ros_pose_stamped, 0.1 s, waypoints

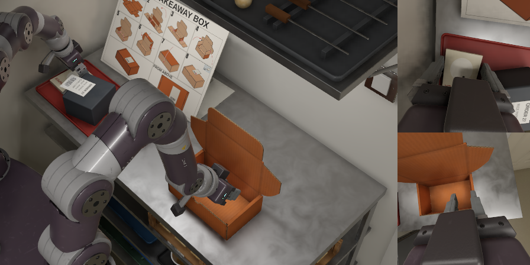R 468 -197 161, 61 -1 -79, 0 -100 1, 33. L 536 514 27, 28 0 -96, -4 -100 -1, 90. Base. Camera -168 -742 1311, 46 47 -75, 71 -70 0
right_pose: {position: {x: 0.4675, y: -0.1971, z: 0.1605}, orientation: {x: 0.946, y: -0.001, z: 0.324, w: 0.004}}
right_gripper: {position: 0.0328}
left_pose: {position: {x: 0.5363, y: 0.5143, z: 0.0265}, orientation: {x: -0.990, y: 0.019, z: -0.140, w: 0.004}}
left_gripper: {position: 0.0899}
base: {forward: 0.0000, left: 0.0000, turn_left: 0.000}

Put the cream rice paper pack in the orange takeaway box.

right_pose: {position: {x: 0.4670, y: -0.1971, z: 0.1599}, orientation: {x: 0.946, y: -0.005, z: 0.325, w: 0.005}}
left_pose: {position: {x: 0.5362, y: 0.5090, z: 0.0226}, orientation: {x: -0.990, y: 0.022, z: -0.139, w: 0.003}}
left_gripper: {position: 0.0909}
